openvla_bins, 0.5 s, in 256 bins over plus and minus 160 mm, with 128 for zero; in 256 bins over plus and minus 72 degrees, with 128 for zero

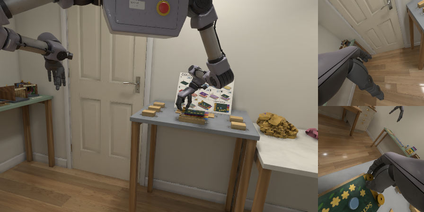R 155 17 1308, -6 97 24, -95 2 -32, 18, tips 15 31 124, 22 65 125, 5 63 125, -11 40 62, -27 37 56. L -485 -100 1025, -7 97 24, 26 25 -93, 96, tips 15 12 123, 26 -105 124, 5 -106 125, -16 -106 122, -40 -102 103. Base. Camera 400, 7 -97 -24

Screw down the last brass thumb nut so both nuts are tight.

128 128 128 122 220 151 8 129 132 127 127 125 128 128 126 127 128 129 125 128 129 125 128 128 128 128 128 128 255 128 128 128 128 128 128 128 128 128 128 128 128 128 128 128 128 128 128
